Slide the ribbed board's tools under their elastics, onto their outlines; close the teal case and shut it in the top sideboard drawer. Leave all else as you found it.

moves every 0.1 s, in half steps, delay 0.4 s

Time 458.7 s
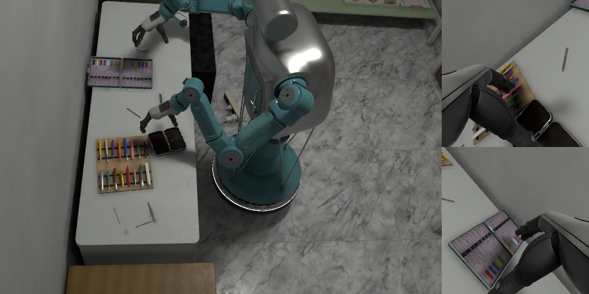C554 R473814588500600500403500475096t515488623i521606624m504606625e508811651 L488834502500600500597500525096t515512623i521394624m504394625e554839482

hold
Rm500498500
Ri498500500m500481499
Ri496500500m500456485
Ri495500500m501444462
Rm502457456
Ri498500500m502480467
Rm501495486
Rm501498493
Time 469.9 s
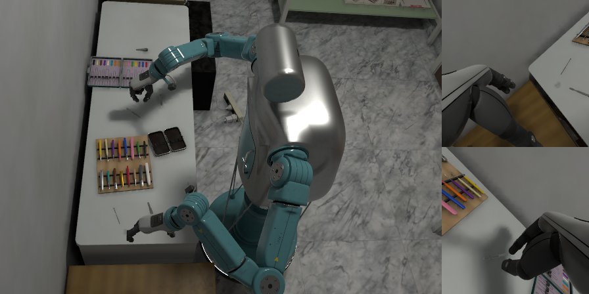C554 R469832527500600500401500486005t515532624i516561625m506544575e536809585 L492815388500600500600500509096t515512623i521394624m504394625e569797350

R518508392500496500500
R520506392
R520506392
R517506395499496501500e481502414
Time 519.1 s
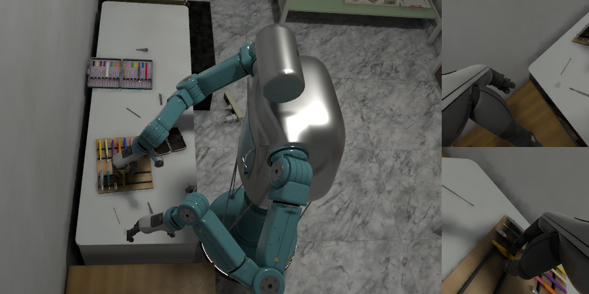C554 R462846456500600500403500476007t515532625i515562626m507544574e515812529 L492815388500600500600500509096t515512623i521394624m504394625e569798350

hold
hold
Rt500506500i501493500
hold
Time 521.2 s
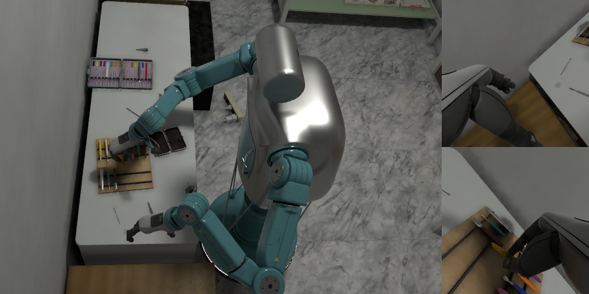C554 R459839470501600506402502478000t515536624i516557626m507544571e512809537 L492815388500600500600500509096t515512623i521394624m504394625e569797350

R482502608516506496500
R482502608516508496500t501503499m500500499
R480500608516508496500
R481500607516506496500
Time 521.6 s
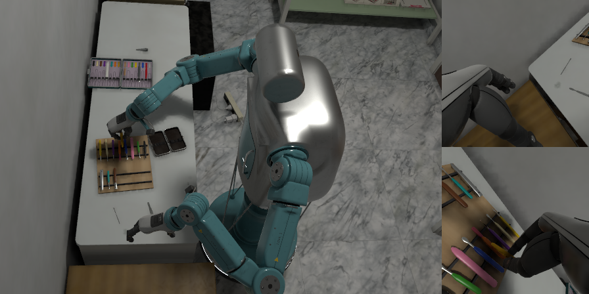C554 R455839494504599517402507484000t515536624i516557626m507544571e513807551 L492815388500600500600500509096t515512623i521394624m504394625e569797350

R482500608516506496500
R481500610516508496500e513476547
R481502610514508498500
R480500608514506498500
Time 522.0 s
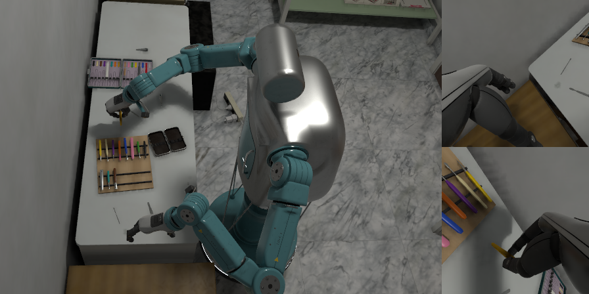C554 R450840518508596528401511490000t515536624i516556626m507544570e516804564 L492815388500600500600500509096t515512623i521394624m504394625e569797350

R482500608516506496500
R482500608516506496500
R481502607514506498500
R481500607514508498500
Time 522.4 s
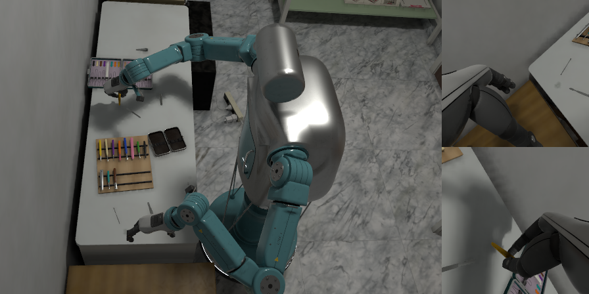C554 R446840542511592538401514497000t515535624i516556626m507544570e519800574 L492815388500600500600500509096t515512623i521394624m504394625e569797350

R485502590514506498500
R489504567511504498500
R493518536
R497532511
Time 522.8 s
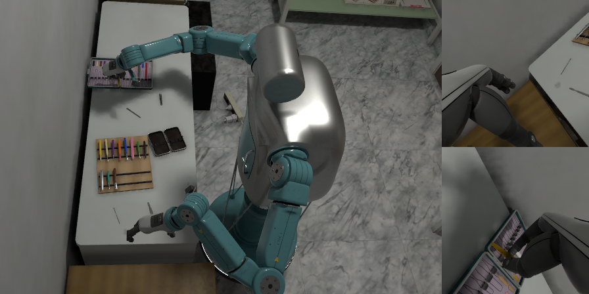C554 R442840566516587547401516503000t515535624i516556626m507544570e521796580 L492815388500600500600500509096t515512623i521394624m504394625e569797350

R499534499
R500524497e499504499
R501512499e499498501
R500504500
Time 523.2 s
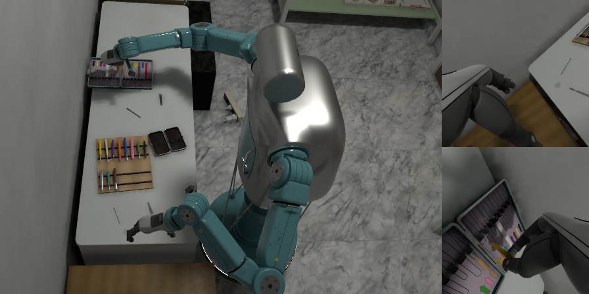C554 R439841581519583552402518508000t515535624i516556626m507544570e521795581 L492815388500600500600500509096t515512623i521394624m504394625e569797350

hold
hold
R500498497500494500500
R502498496500488500500
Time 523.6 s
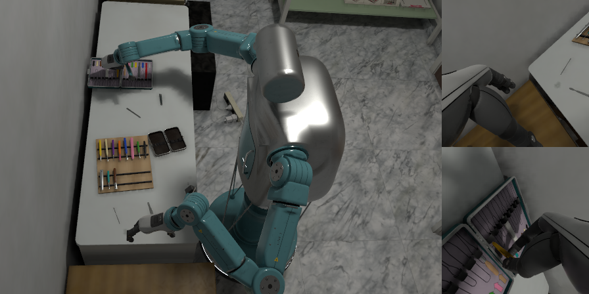C554 R439846581519583553402517508000t515535624i516556626m507544570e521796581 L492815388500600500600500509096t515512623i521394624m504394625e569798350

R502498496
R500500494
R499500490
R501500486
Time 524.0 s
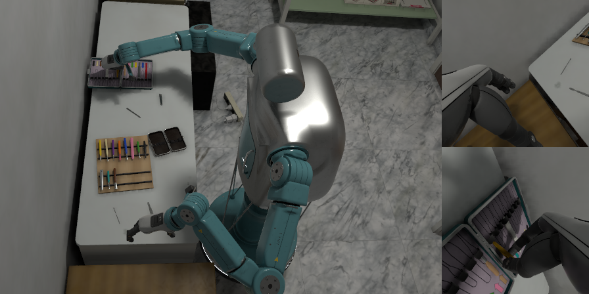C554 R439847581518583553402517507000t515535624i516556626m507544570e522796581 L492815388500600500600500509096t515512623i521394624m504394625e569797350

R502500487
R501500489
hold
hold
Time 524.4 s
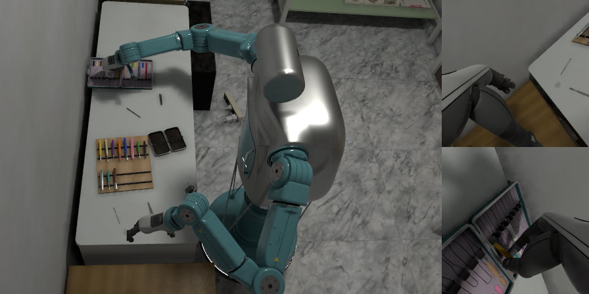C554 R439846579516583554402517502000t515535624i516556626m507544570e522796581 L492815388500600500600500509096t515512623i521394624m504394625e569797350

hold
Rt501502500i500498500
Rt500501500i500499500
Rt500499500i500501500
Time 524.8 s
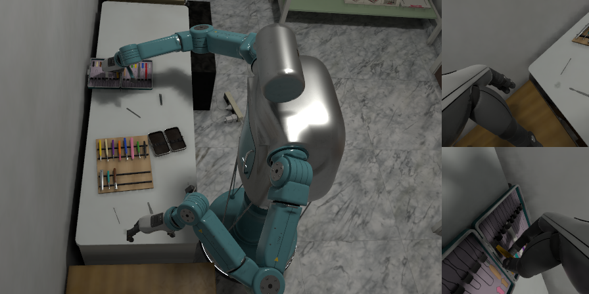C554 R440846577516583554402517502000t515535624i516556626m507544570e522796581 L492815388500600500600500509096t515512623i521394624m504394625e569797350

Rt500498500i500502500
Rt500497500i500503500
Rt500497500i499503500
Rt500497500i499505500m500500502
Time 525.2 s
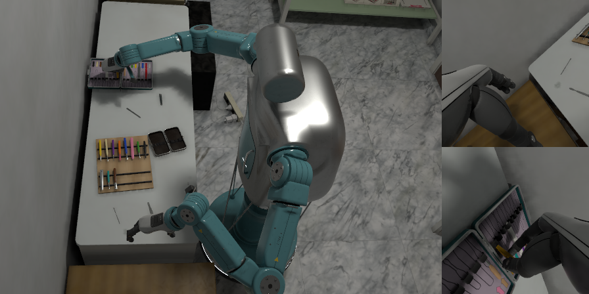C554 R440846577516583554402517502000t515535625i516557626m507544570e522796581 L492815388500600500600500509096t515512623i521394624m504394625e569797350

hold
Rt500499500
Rm499500502
hold
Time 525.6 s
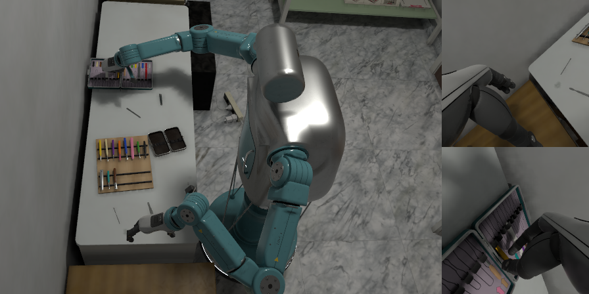C554 R440846577516583554402517502004t515532625i516559626m507544570e522796581 L492815388500600500600500509096t515512623i521394624m504394625e569797350

Ri500500499
Rm500500501
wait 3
R502472490t500503499i500499500
R504446475499498501500m500499499
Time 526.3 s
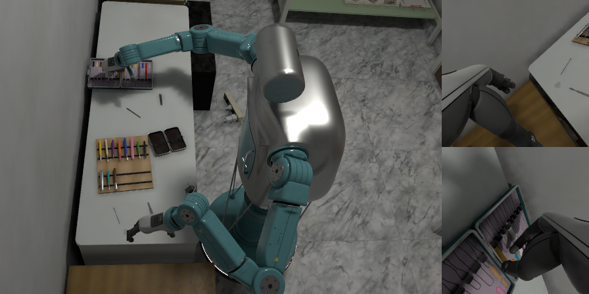C554 R440846577516583554402517502008t515530625i515562625m506544574e522796581 L492815388500600500600500509096t515512623i521394624m504394625e569797350

R505452452494498503500t500502500i500501500m500499500
R507476431490498501500t500501500i500501500m500500499
R508490411487496501500i500501500m500500499
R510496401486496502500i500499500m500500498
R512498397484496504500e484510471
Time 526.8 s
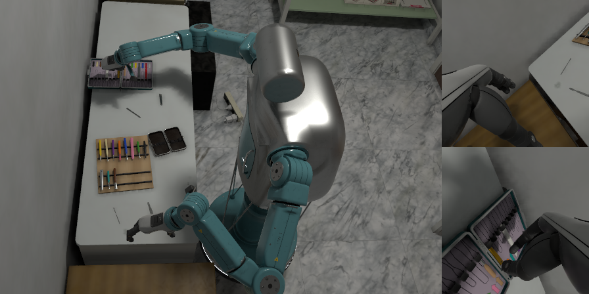C554 R440841574515583553401517502006t515532624i515562625m506544574e521795581 L492815388500600500600500509096t515512623i521394624m504394625e569797350

R512498397484496504500
R512498397486496502500t500499500m500500502
R512500397486496502500
R512498397486494502500
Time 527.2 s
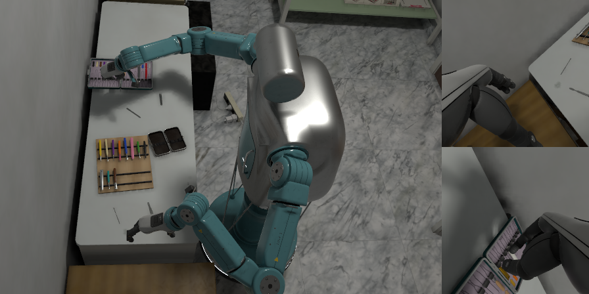C554 R442837556512588546401515498005t515533624i516562625m506544573e519797577 L492815388500600500600500509096t515512623i521394624m504394625e569797350

R512498397484494504500
R512498397484496504500
R512500397486496502500e484508450
R512500397486496502500
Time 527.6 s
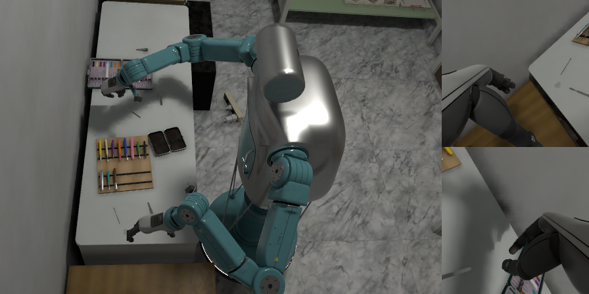C554 R444837536510592538401513494004t515533624i516561625m506543573e516800569 L492815388500600500600500509096t515512623i521394624m504394625e569797350

R510498399484496504500
R512498400484496504500
R513500399484494504500
R512500397486494502500
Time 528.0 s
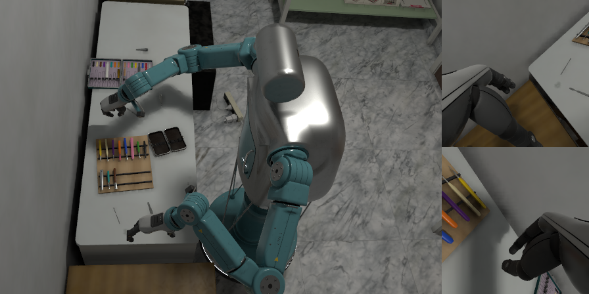C554 R447837511506596526401509488005t515532624i516561625m506544574e512803558 L492815388500600500600500509096t515512623i521394624m504394625e569797350

R510498399486496502500
R510498399484496504500
R512500400486496505500e500498441
R511500414487496504500e501494450
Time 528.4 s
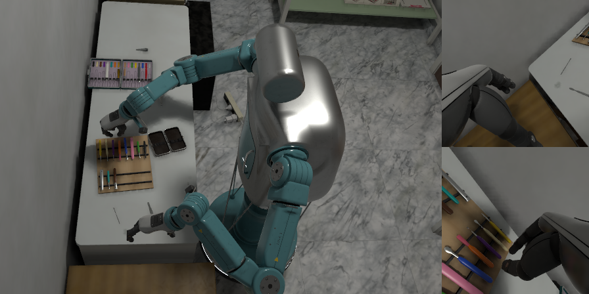C554 R450837488503599515401506484005t515532624i516561625m506544574e511805545 L492815388500600500600500509096t515512623i521394624m504394625e569797350

R507498434489496502500
R504500463
hold
hold
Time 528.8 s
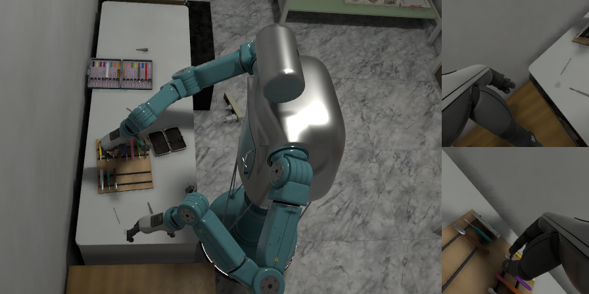C554 R452837466501600505402502480005t515532624i516561625m506544574e510805531 L492815388500600500600500509096t515512623i521394624m504394625e569798350

hold
hold
R502518496
R503536492
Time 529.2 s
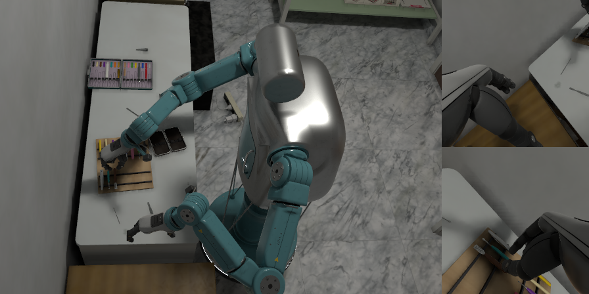C554 R454836456500600500402500479005t515532624i516561625m506544574e511804525 L492815388500600500600500509096t515512623i521394624m504394625e569797350

R505538490500502500500
R503530492
R503524494
R504520499
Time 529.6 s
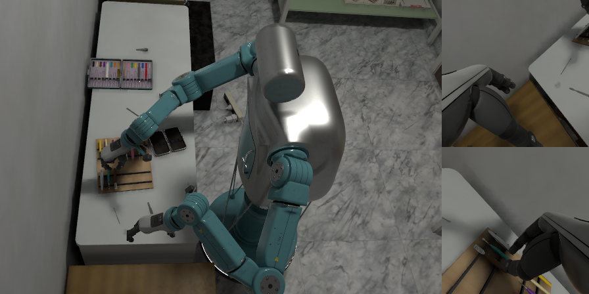C554 R454838456500600500402500479005t515532624i516561625m506544574e511805525 L492815388500600500600500509096t515512623i521394624m504394625e569797350

R506510503
R507502502
R507500502
hold
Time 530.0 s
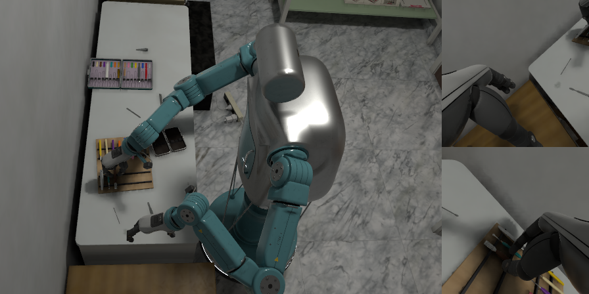C554 R454845454500600500402500480005t515532624i516561625m506544574e513808524 L492815388500600500600500509096t515512623i521394624m504394625e569797350

R500502500
R496504498
R494506497
R496506498
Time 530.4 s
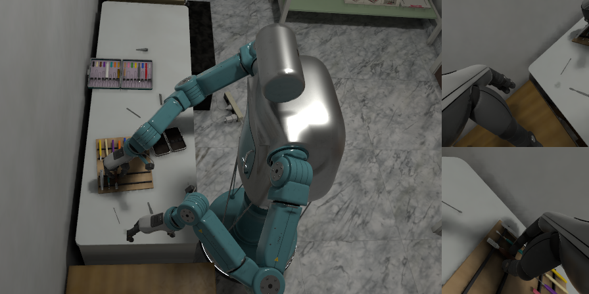C554 R456846455500600500402500480005t515532624i516561625m506544574e514809524 L492815388500600500600500509096t515512623i521394624m504394625e569797350

hold
hold
R500502500
hold
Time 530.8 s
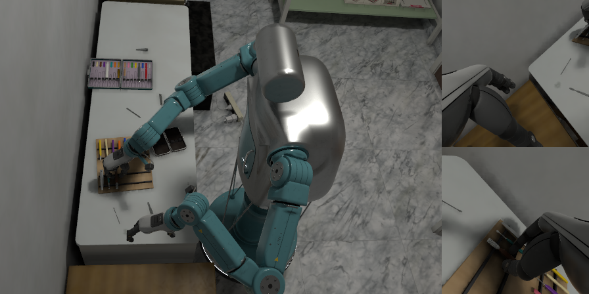C554 R455847455500600500402500480005t515532624i516561625m506544574e514809524 L492815388500600500600500509096t515512623i521394624m504394625e569797350

hold
hold
Rt500504500i500497500
hold
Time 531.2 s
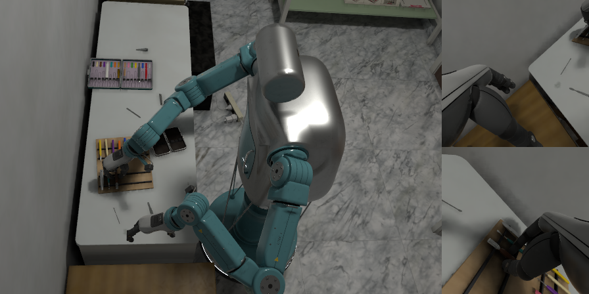C554 R455848455500600500402500480005t515532624i516561625m506544574e514809524 L492815388500600500600500509096t515512623i521394624m504394625e569797350

hold
Rt500504500i500497500
Ri500497500
Rt500499500i500501500
Rt500500499i500499499m500500499
Rt500502499i500498499m500500498
hold
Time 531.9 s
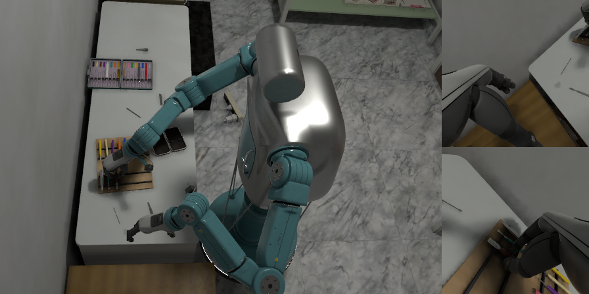C554 R455848455500600500402500480000t515536624i516558625m506544574e514809524 L492815388500600500600500509096t515512623i521394624m504394625e569797350

Ri500498500m500500498
hold
hold
hold
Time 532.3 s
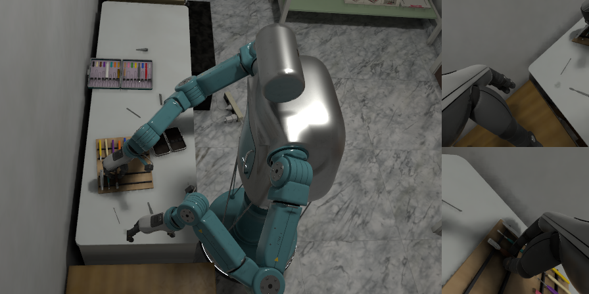C554 R455848455500600500402500480000t515536624i516558625m506544573e514809524 L492815388500600500600500509096t515512623i521394624m504394625e569797350

R498476504
R497454514
R490458539504502499500
R483478564506502497500
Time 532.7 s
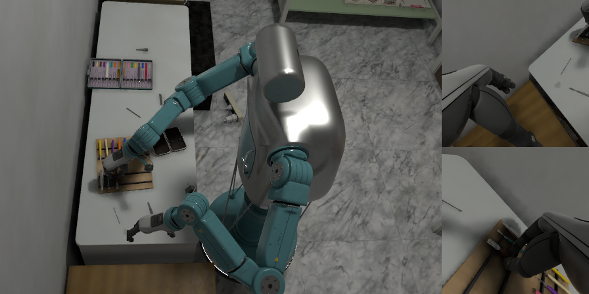C554 R455848455500600500402500480000t515536624i516558625m506544572e514809524 L492815388500600500600500509096t515512623i521394624m504394625e569797350

R478492585507504496500e489492559
R474498597510504496500
R471498602510504496500
R473500604510506496500
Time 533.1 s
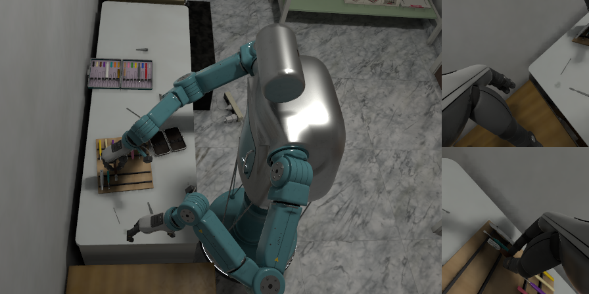C554 R453840460500600502402501480000t515536624i516558625m506544572e512807527 L492815388500600500600500509096t515512623i521394624m504394625e569797350

R474502602510506496500
R474500602510504496500
R474500602510504496500
R473500604509504498500
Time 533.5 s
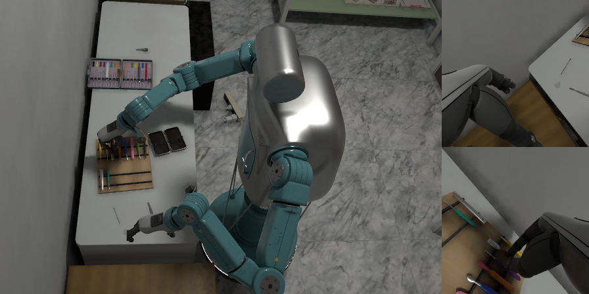C554 R448840482503600508401504484000t515536624i516558625m506544572e511806540 L492815388500600500600500509096t515512623i521394624m504394625e569797350

R473500604509504498500e505482553
R473500604510506496500e504478548
R473500601510506496500
R473500601510504496500
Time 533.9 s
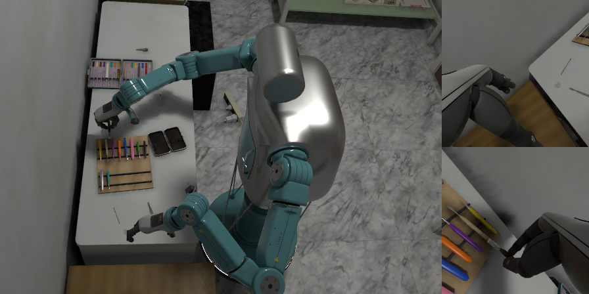C554 R442840504506599515401508487000t515536624i516558625m506544572e512804552 L492815388500600500600500509096t515512623i521394624m504394625e569797350

R473500604509504498500
R474500602509504498500
R474500602509504498500
R473500601510506496500
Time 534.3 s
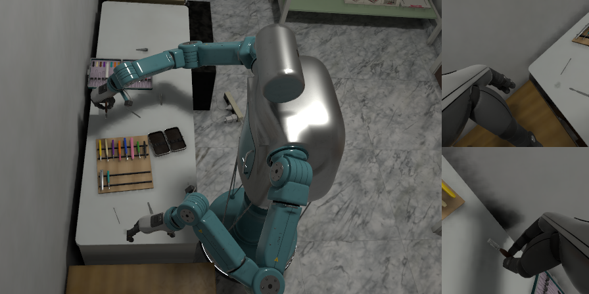C554 R436840527509597522401511492000t515536624i516558625m506544572e513800562 L492815388500600500600500509096t515512623i521394624m504394625e569798350

R474502602510506496500
R473500601510504499500
R473500604510504499500
R474500599509504498500
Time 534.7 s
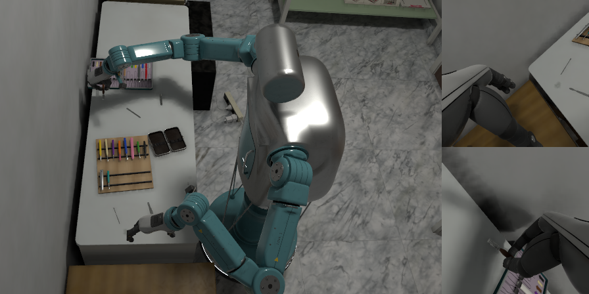C554 R430840549512595528401514496000t515536624i516558625m506544572e514797568 L492815388500600500600500509096t515512623i521394624m504394625e569798350

R479504581509504498500
R483508559507502499500
R489520526
R497532503503500500500
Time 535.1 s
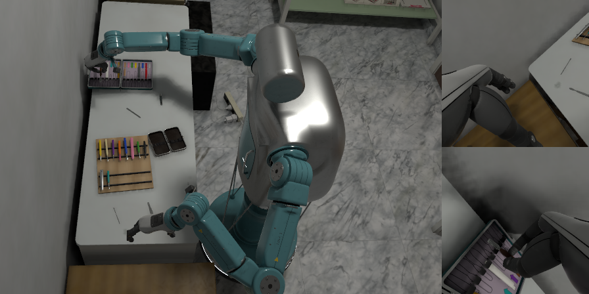C554 R424840572515593534401516500000t515536624i516558625m506544572e512792570 L492815388500600500600500509096t515512623i521394624m504394625e569798350

R500534494
R500524497
hold
R499502499
